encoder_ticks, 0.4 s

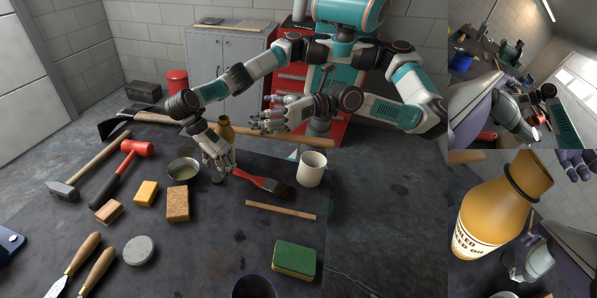R joints 86 27 -39 32 82 -98 -87, 687 -286 64, 11 -1 -99, 6 100 0, 56, tips 15 13 122, 21 86 123, 4 82 123, -12 84 120, -28 85 106. L joints 84 20 -68 92 -124 28 -75, 607 -187 250, -9 -98 -18, -100 10 0, 93, tips 15 10 122, 21 -103 119, 4 -105 123, -13 -106 119, -28 -102 98. Torso joints 320. Camera 1171 -63 595, -70 -29 -65, -37 93 -2
3026,2360,1605,2412,2982,938,1057,56,15,13,122,21,86,123,4,82,123,-12,84,120,-28,85,106,3005,2271,1278,3097,640,2370,1194,93,15,10,122,21,-103,119,4,-105,123,-13,-106,119,-28,-102,98,320

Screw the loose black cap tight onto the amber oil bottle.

2983,2357,1612,2404,2976,973,1027,47,15,19,122,21,79,123,4,76,123,-12,77,120,-27,78,107,3005,2271,1278,3098,639,2370,1194,93,15,10,122,21,-103,119,4,-105,123,-13,-106,119,-28,-102,98,320
